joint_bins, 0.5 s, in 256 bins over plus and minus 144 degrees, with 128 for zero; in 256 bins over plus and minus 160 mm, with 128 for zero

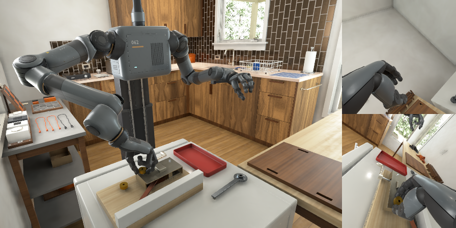R joints 25 74 -46 108 100 -46 -52, 495 -260 80, 2 0 -100, 30 96 0, 19, tips 17 29 123, 25 64 125, 6 65 125, -13 42 57. L joints -25 34 1 137 50 -19 -15, 508 250 253, 70 -30 -65, -60 25 -76, 36, tips 17 -21 124, 26 -73 125, 6 -73 124, -13 -40 67. Torso joints 782. Camera 1046 -507 482, -78 53 -33, 57 82 -4

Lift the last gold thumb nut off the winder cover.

142 114 123 110 132 93 85 3 130 151 117 126 117 123 128 117 122 128 129 128 128 128 128 128 128 128 128 95 128 128 128 128 128 128 128 128 128 128 128 128 129
